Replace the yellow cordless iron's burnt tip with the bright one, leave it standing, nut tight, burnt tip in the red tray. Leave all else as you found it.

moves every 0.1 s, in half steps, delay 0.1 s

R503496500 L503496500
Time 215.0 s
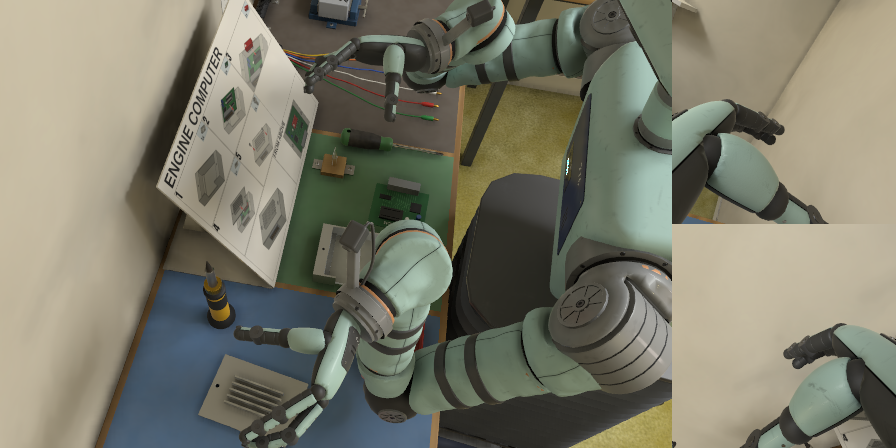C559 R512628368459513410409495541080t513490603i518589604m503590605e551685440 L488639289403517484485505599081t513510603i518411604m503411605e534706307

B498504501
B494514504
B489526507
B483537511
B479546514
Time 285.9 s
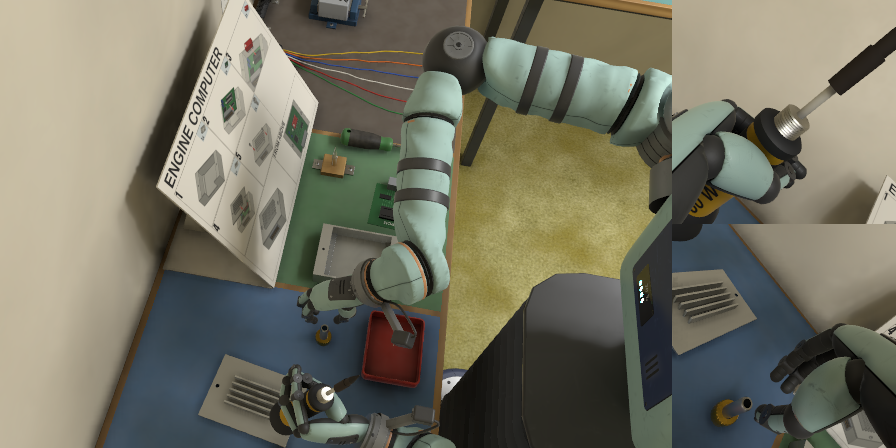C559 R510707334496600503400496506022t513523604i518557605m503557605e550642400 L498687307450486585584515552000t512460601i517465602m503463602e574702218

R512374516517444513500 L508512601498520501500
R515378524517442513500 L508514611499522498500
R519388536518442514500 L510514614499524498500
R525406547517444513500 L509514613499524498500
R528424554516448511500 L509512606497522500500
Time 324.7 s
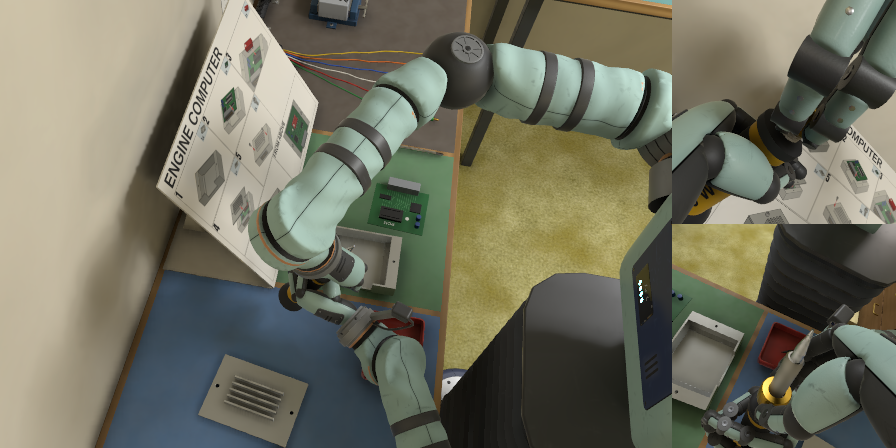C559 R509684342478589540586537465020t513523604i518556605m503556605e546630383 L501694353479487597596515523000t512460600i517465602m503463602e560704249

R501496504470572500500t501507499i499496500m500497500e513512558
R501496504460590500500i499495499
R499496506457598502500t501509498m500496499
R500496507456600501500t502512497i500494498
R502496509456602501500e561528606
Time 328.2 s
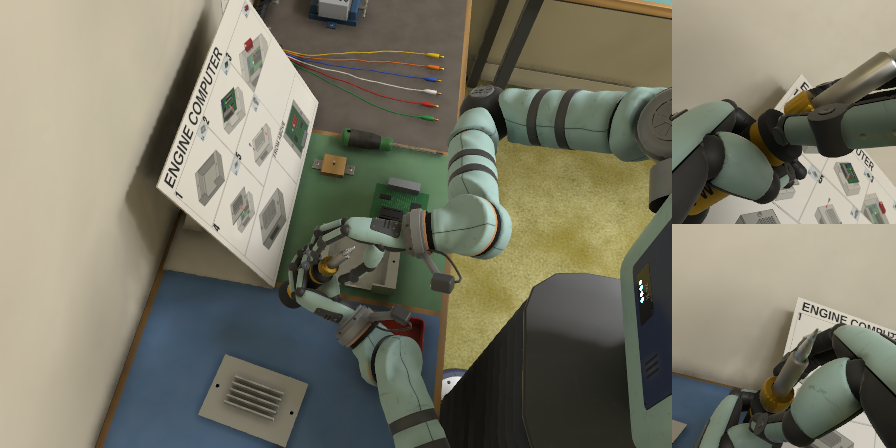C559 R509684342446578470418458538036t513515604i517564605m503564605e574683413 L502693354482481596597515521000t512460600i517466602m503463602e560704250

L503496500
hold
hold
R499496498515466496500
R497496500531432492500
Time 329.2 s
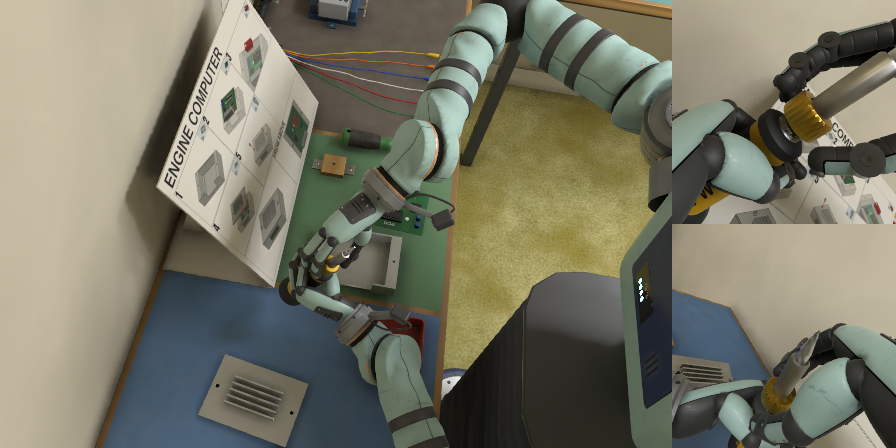C559 R510685343480594472419468451036t513514604i517564605m504564605e574646430 L502693354483480596597514520000t512460600i517466602m503463602e559704250

R500492497521456495500
R498494497519456496500
R498496497522452496500
R501496494530438493500
R501496492537420490500t500502500i500498500m500498500
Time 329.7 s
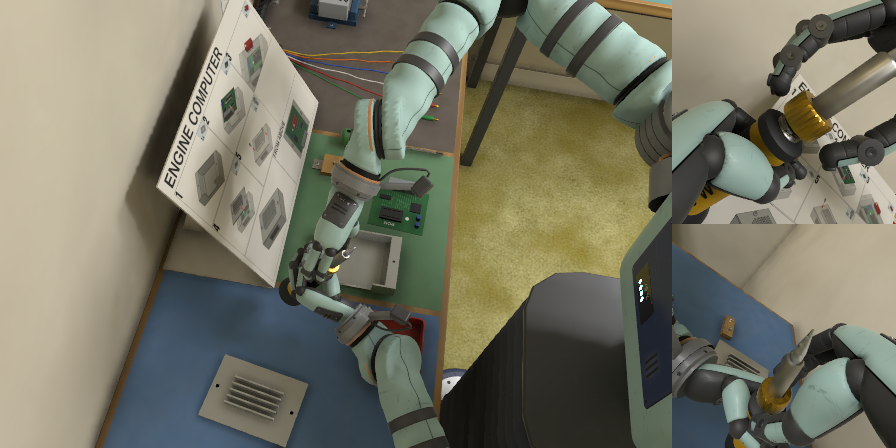C559 R509684343494599488449487415036t513514604i517564605m504564605e568630425 L502693354483480596597514520000t512460600i517466602m503463602e559704250

R502494489540408490500t500504500m500499500
R504496489543402491500t500502500m500499500
R507498490546400488500t500503500i500498500m500499500
R507496490547400490500t500507499i500495499m500497500
R507498492546402491500t500504500i500496500m500496500
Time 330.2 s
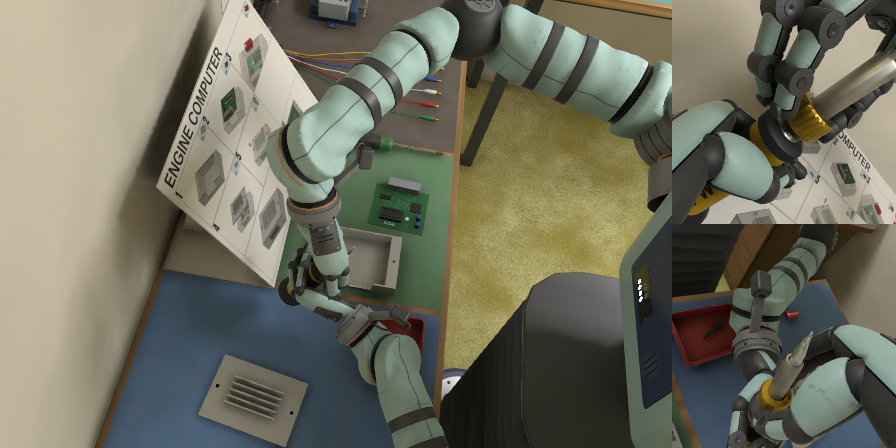C559 R509684342498596526536525410031t513518604i517561605m504562605e552630404 L502693354483480596597514521000t512460600i517466602m503463602e559704250

R506500495546408491500t499503500i500496500m500496500
R506498495538424494500t499497501i500497501m500496501
R506498498529444496500i500497500m500496500
R506500501516470498500t500503500i500499500m499500500
R504498502504494499500t501512498i500494499m500498499
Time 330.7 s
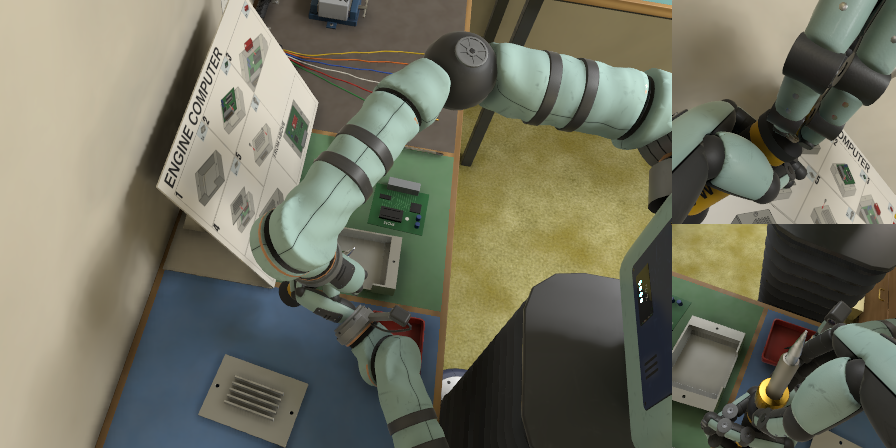C559 R509684342477585548585542467025t513518605i517556605m504556605e545627380 L502693354483479596597514520000t512460600i517466602m503463602e560704250

R502496503491520502500t501516496i500492497m500497498
R500496503479546505500i500491497
R500496503469570508500t502513496i500490497m500496499e513506565
R499496506460588510500t503513497
R500496507456598511500m500497500
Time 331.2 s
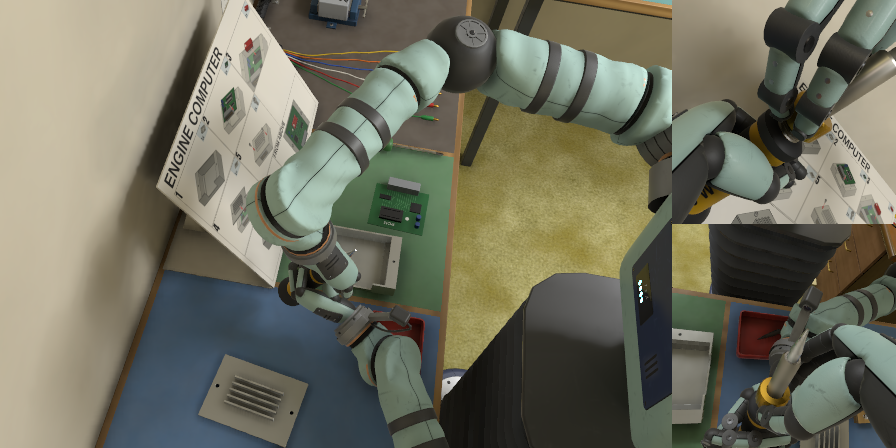C559 R509684342490591539562536430019t511523604i518555605m504555604e547628388 L502693354483479596597514521000t512460600i517466602m503463602e560704250

R502496509453600510500
R502496509451600511500e558518612
R503498508454600512500
R505498506456594511500
R505498504460586510500
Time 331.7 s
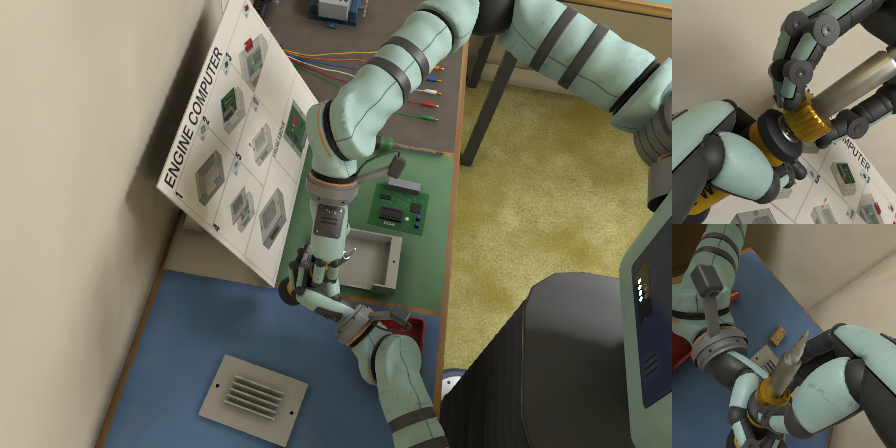C559 R509684343499600500473499404019t511523604i518555605m504554605e560631417 L502693354483479596597515521000t512460600i517466602m503463602e560704250

R506500501466568508500
R507500500472552506500t504512497
R508500497478542504500
R508500497481540504500
R506500498479546505500
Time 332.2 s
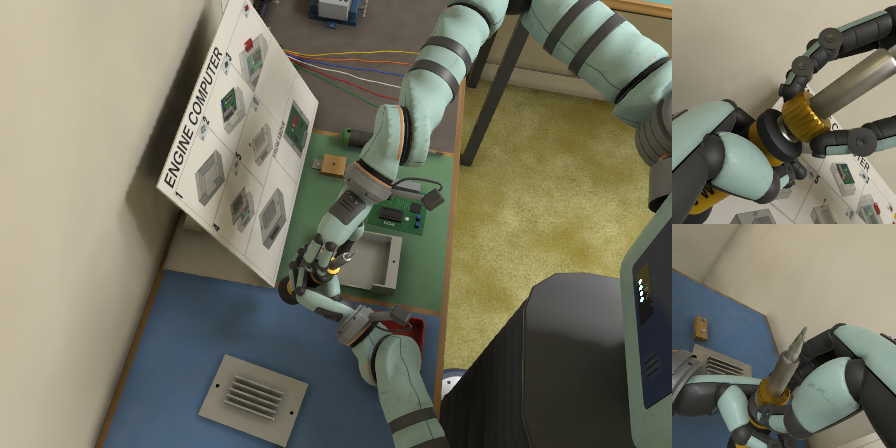C559 R509684343486596476427474436019t512523604i518555605m503554605e571631428 L502693354483479596597515520000t512460600i517466602m503463602e559704250

R507500500476552505500
R507500500473558507500i499491497m500498499
R506502498469566508500
R505502496466574508500t504511497
R506500495466578508500t504512497i499490497
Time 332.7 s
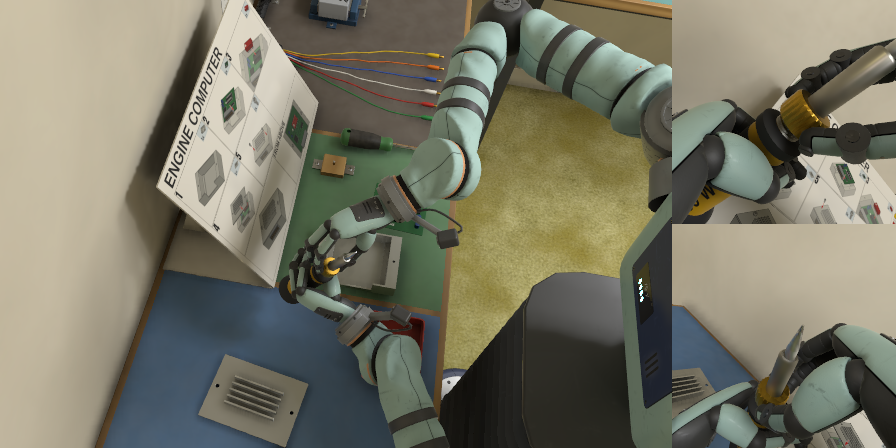C559 R510684343464587466409460492019t513523604i518555605m503554604e574653430 L502693354483479596597515521000t512459600i517466602m503463602e560704250

R506500495467578509500t503513497m500497499
R506500495467576509500t502510498i499492498m500498500
R506498495472568509500t501503499i500497499m500499500
R506498495478554507500t500499500i500501500m500501500e517604393
R505500496488532504500t500499500i500502500m500502500e519564429
